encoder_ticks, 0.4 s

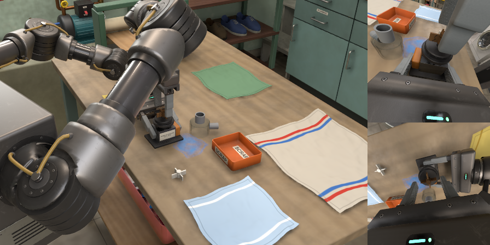R joints 118 -7 -117 74 -68 35 9, 557 4 107, 0 0 -100, 31 95 0, 57. L joints 87 24 -111 76 -14 50 -117, 567 6 24, -28 -87 -41, -95 30 0, 72. Torso joints 641. Camera -175 -752 736, 62 57 -54, 68 -73 1
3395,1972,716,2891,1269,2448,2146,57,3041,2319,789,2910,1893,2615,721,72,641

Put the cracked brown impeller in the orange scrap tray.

3378,1975,715,2897,1276,2431,2152,57,3045,2315,785,2914,1888,2607,721,62,641
